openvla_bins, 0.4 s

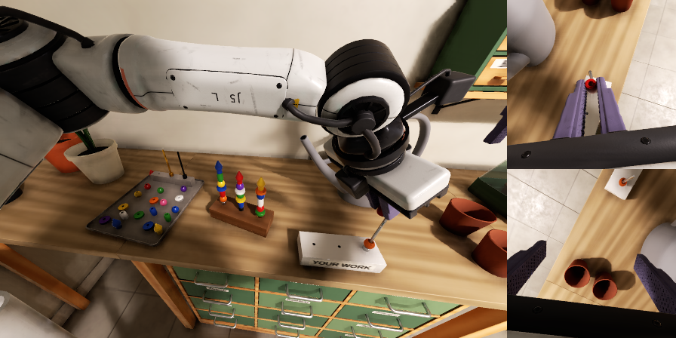R 418 -16 223, 0 82 57, -24 -56 80, 128. L 238 69 308, 58 53 62, 34 54 -77, 16. Base. Head 6 35. Camera 442, 0 -82 -57

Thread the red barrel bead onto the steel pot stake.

128 128 128 128 128 128 255 134 127 131 128 128 128 0 128 128 128 128 128
